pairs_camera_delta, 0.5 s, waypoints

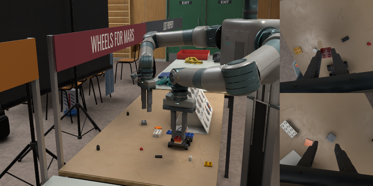R 38 85 1710, 1 97 26, -45 -23 86, 52. L 164 184 1304, 1 97 25, -90 -10 43, 31. Base. Camera 623, -1 -97 -26

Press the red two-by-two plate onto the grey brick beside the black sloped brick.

R: position x=+0 y=+0 z=+0 | L: position x=+25 y=-49 z=+127 rotation rx=+0.2 ry=-4.8 rz=-1.4 grip=-31 | base forward=+0 left=+0 turn_left=+0.0
